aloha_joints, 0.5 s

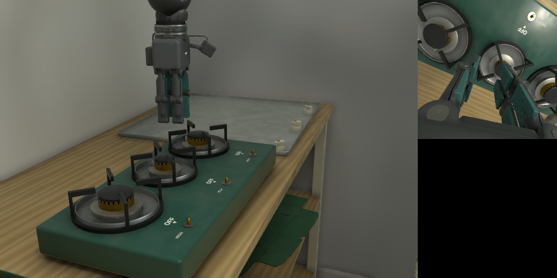R joints 130 2 30 99 -37 -41 54, 731 26 182, 0 1 -100, 9 100 1, 35. Torso joints 715. Camera 545 884 417, 13 -94 -32, -99 -13 -1
[2.268, 0.031, 0.530, 1.730, -0.644, -0.723, 0.935, 0.31, 0.715]

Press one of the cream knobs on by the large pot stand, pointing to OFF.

[2.349, 0.025, 0.427, 1.870, -0.563, -0.606, 1.230, 0.31, 0.716]
